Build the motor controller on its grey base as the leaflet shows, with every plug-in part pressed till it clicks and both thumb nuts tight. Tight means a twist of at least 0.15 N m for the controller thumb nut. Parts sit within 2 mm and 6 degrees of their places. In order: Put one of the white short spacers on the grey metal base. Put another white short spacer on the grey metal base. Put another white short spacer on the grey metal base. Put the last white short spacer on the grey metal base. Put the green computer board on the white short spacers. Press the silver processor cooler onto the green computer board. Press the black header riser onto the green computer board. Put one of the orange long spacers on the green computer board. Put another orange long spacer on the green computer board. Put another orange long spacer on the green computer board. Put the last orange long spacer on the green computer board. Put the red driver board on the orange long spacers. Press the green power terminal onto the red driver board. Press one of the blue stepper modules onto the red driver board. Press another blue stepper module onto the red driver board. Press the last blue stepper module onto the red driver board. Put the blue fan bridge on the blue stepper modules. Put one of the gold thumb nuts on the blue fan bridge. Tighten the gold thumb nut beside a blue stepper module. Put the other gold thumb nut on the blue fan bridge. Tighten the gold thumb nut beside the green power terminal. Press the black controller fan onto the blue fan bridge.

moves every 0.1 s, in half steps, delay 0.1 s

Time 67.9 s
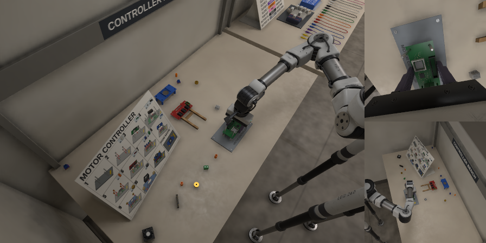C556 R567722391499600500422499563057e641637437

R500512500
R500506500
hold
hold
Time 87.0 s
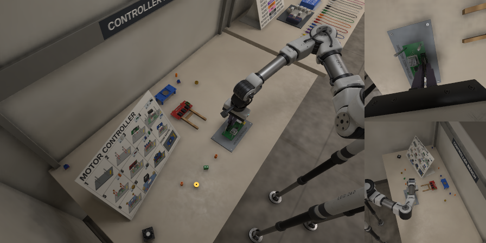C556 R562717394499600501422499563007e638628436

hold
hold
hold
R500508500
R500514500
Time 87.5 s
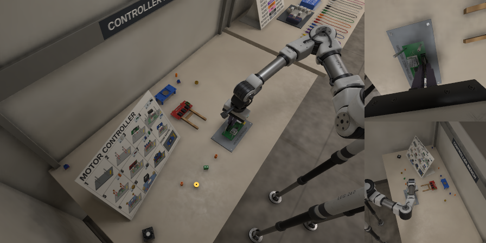C556 R562718394499600501422499563007e638629436

R498516501498500501500
R501514502
R501510502
R500508500
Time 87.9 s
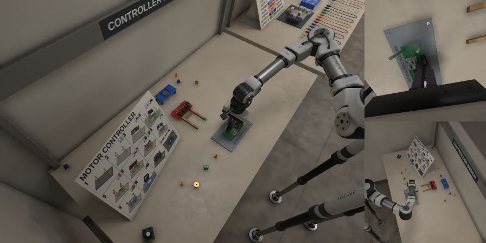C556 R562721395499600500422499563007e638631436

R499510498
R500512500
R500516500
R500520500
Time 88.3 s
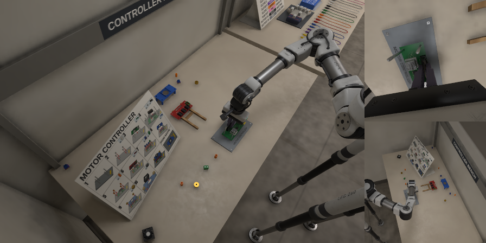C556 R562722395499600501422499563007e638631436

R500520500
hold
hold
R500508500
R500496500
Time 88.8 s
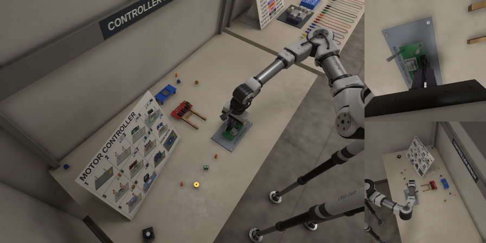C556 R562722395499600501422499563007e637631436

R500494500
hold
hold
hold
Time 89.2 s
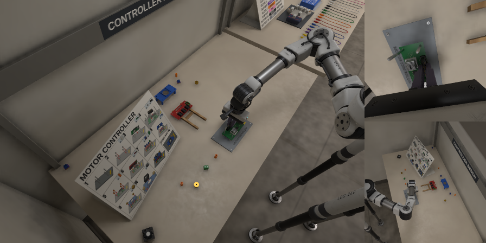C556 R562722395499600500422499563007e638631436

hold
R500502500
R500506500500500500510
R500506500500500500508
R500502500
hold
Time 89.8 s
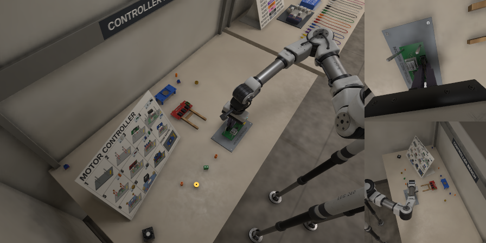C556 R562722395499600500422499563007e638631436

hold
hold
hold
hold
R500472500
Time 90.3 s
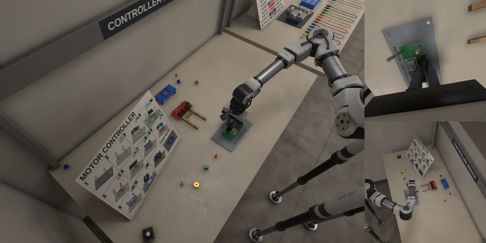C556 R562722395499600500422499563015e638631436

R500442500500500500513
R499416498
R496406493
R482426467499498498500
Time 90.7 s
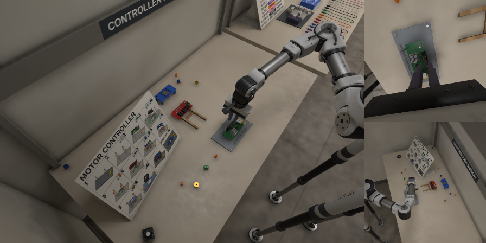C556 R562708394498600500422498563015e640625435

R467460436
R456496417500496500500
R451518408500496500500
R450528406
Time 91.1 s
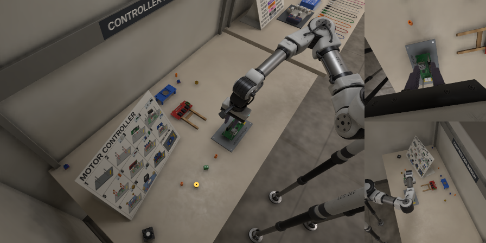C556 R555702380499600500421499561028e629619433

R452534410500498500500
R455544415500496500500
R459552422500496500500
R473552447
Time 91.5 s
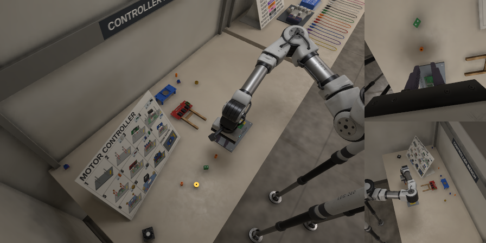C556 R545710360500600500419499559028e606625427

R487548473499498503500
R495528491
hold
hold
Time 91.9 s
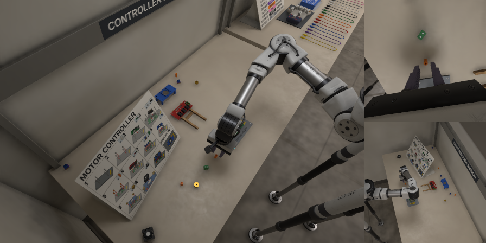C556 R543718355499600500419499558028e596631423

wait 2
R499522503
R499542503
R501542502499498498500
R501532502
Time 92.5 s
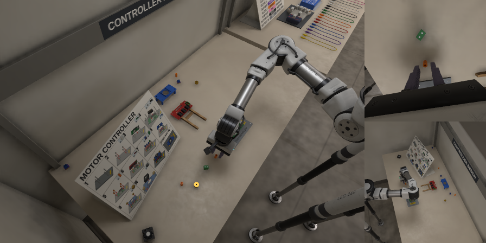C556 R542723355498600500419499558028e596633423

R500518500
hold
hold
R500500500500500500472
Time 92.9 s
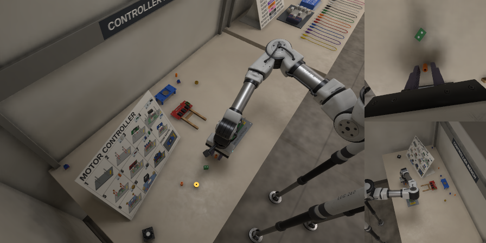C556 R542727355499600500418499558028e595636423

hold
hold
hold
hold
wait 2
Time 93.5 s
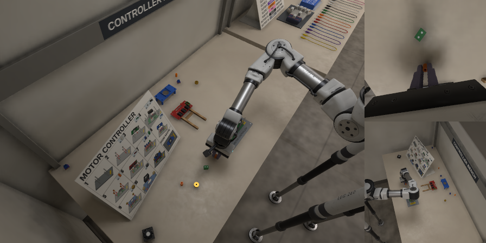C556 R542727355499600500418499558011e595636423

hold
R502472503
R507442508500502500500
R522422522
R537416539500504500500
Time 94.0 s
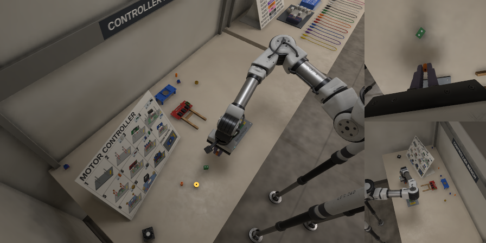C556 R543719356499600500419499558011e597632423

R551422554500504500500
R558432564502504499500
R563442568502504499500
R561456565499504498500
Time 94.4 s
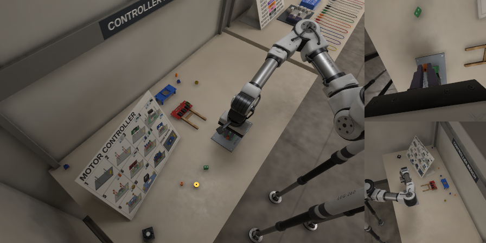C556 R554703369498600501420498561011e615620430

R543494545499504498500
R523530524
R508530510
hold
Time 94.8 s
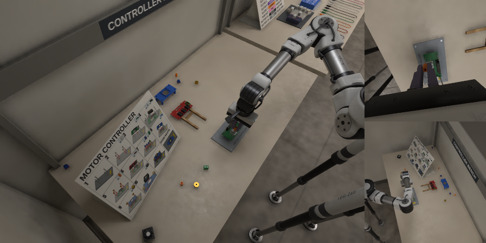C556 R562703377499600500422499562011e630618433

hold
hold
hold
R498508501500502500500
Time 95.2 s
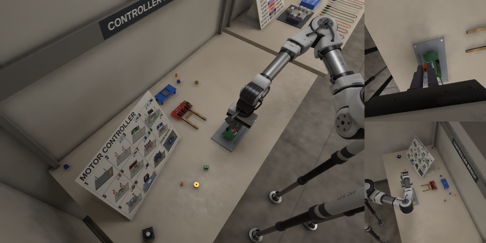C556 R562703377499600500422499562011e630618433

R498514501
R500514500
R501512502
R501512502
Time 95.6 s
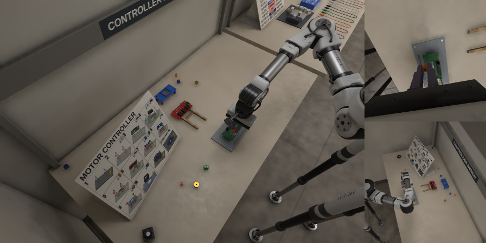C556 R562706378499600500422499563011e630619433

R500518500
R499532498
R500548500
R500556500
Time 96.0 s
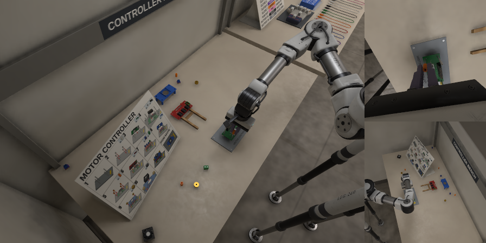C556 R562711378499600500422499563011e628622434

R500552500
R500538500
R500522500
R500512500
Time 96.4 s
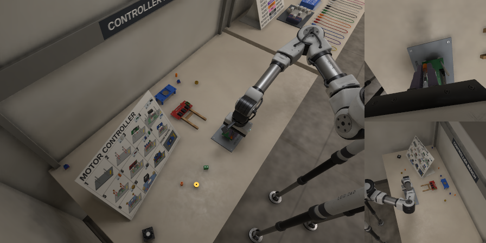C556 R562721378499600500422499563011e626628434

R500506500
hold
hold
R500500500500500500510
R500500500500500500508
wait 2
